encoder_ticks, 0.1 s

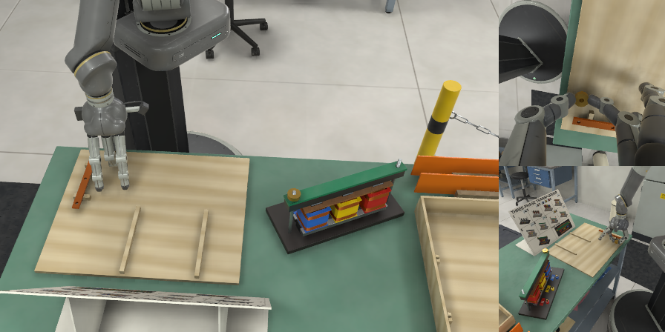R joints 36 21 -28 138 16 29 -52, 221 -314 838, 0 0 -100, 76 -65 0, 19, tips 0 -23 174, 30 106 171, 0 20 177, -30 106 171. Torso joints 720. Base. Camera 1080 -723 1795, -46 48 -75, 72 70 1
2462,2284,1726,3620,2229,2380,1461,19,0,-23,174,30,106,171,0,20,177,-30,106,171,720,0,0,2048

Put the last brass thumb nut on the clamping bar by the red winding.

2409,2250,1698,3620,2177,2415,1505,4,0,-1,165,30,98,175,0,-14,160,-30,98,176,720,0,0,2048
